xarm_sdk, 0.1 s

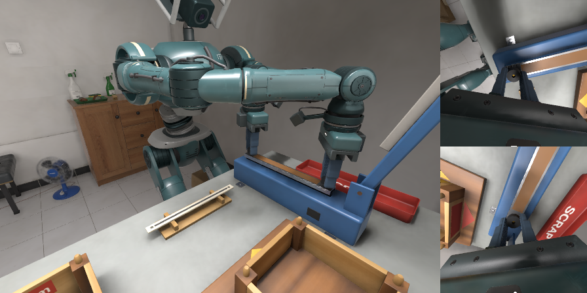R 578 -13 891, 0 0 -100, -59 81 0, 26. L 348 -10 890, 0 1 -100, 88 -48 -1, 25. Base. Camera 714 -455 1149, -69 60 -40, 66 75 -2
right.set_servo_cartesian([578.5, -13.1, 891.1, -179.8, -0.1, -143.9])
right.set_gripper_position(199)
left.set_servo_cartesian([348.2, -10.4, 890.0, -179.7, -0.5, 61.3])
left.set_gripper_position(195)
base.move(0.0, 0.0, 0.0)

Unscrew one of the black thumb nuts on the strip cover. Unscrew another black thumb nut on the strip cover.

right.set_servo_cartesian([578.5, -13.2, 891.0, -179.6, -0.2, -149.7])
right.set_gripper_position(99)
left.set_servo_cartesian([348.1, -10.2, 889.8, -179.7, -0.5, 55.5])
left.set_gripper_position(97)
